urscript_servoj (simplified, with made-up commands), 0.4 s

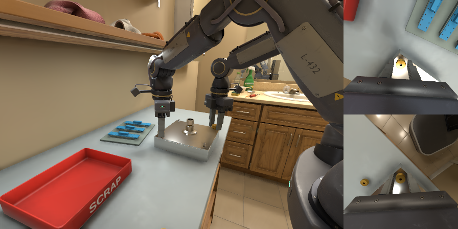R joints -66 59 -55 88 30 63 121, 455 26 61, 0 0 -100, -92 39 0, 34. L joints -2 41 1 76 -23 65 -119, 564 225 62, 0 0 -100, 76 -66 0, 34. Torso joints 462. Base. Camera 185 593 301, 63 -71 -31, -74 -68 3
right: servoj([-1.1492, 1.0230, -0.9609, 1.5387, 0.5249, 1.0962, 2.1149])
right: rq_move(176)
left: servoj([-0.0297, 0.7166, 0.0100, 1.3205, -0.3963, 1.1421, -2.0761])
left: rq_move(176)
set_torso([0.462])
set_base([0.000, 0.000, 0.0000])

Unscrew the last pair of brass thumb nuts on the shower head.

right: servoj([-1.2113, 1.1150, -1.1117, 1.5358, 0.6801, 1.1664, 2.6567])
right: rq_move(216)
left: servoj([0.0548, 0.7183, 0.1500, 1.3236, -0.4911, 1.1620, -2.6614])
left: rq_move(211)
